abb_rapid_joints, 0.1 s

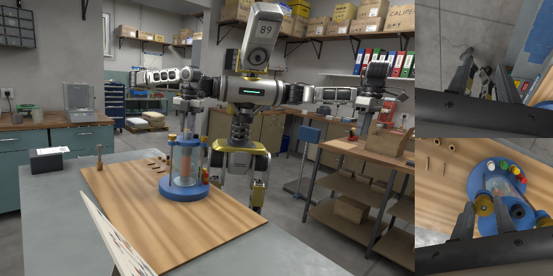R joints 92 74 -79 132 -81 99 77, 316 -270 1084, 0 0 -100, 30 95 0, 28. L joints 101 69 -79 103 -81 109 -108, 402 350 1151, 0 0 -100, 59 -81 0, 37. Torso joints 484. Base. Camera 1218 -205 1301, -96 2 -26, 0 100 9
T_ROB_R: MoveAbsJ [91.7,73.5,-79.0,131.9,-81.3,99.2,76.8], vmax, fine, tool0;
T_ROB_R: g_MoveTo 28.3;
T_ROB_L: MoveAbsJ [100.5,69.3,-79.5,103.5,-81.2,109.0,-107.7], vmax, fine, tool0;
T_ROB_L: g_MoveTo 37.3;
Set_torso [484.2];
Set_base [0.0,0.0,0.0];

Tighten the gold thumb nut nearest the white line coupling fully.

T_ROB_R: MoveAbsJ [92.0,73.8,-79.4,132.0,-81.3,98.9,73.4], vmax, fine, tool0;
T_ROB_R: g_MoveTo 18.8;
T_ROB_L: MoveAbsJ [100.5,69.4,-79.5,103.6,-81.2,108.9,-107.7], vmax, fine, tool0;
